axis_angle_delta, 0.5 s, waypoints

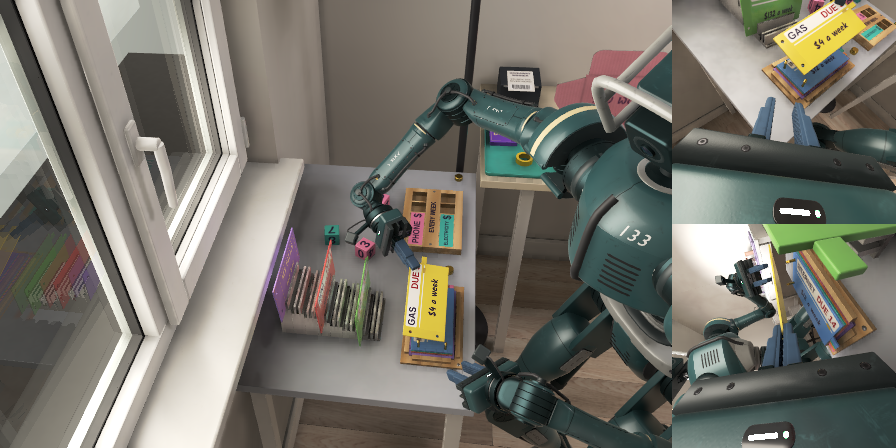R 333 -294 94, -20 95 -25, 4 -24 -97, 2. L 341 -23 70, 21 -80 -57, -97 -26 0, 25. Base. Camera 730 650 1161, -17 -72 -68, -96 28 -5

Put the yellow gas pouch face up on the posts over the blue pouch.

right position: -1.4 0.7 -1.4; rotation: 0.30 0.95 -0.12 7.8; gripper: 0.0
left position: 0.0 0.0 0.0
base: 0.0 0.0 0.0
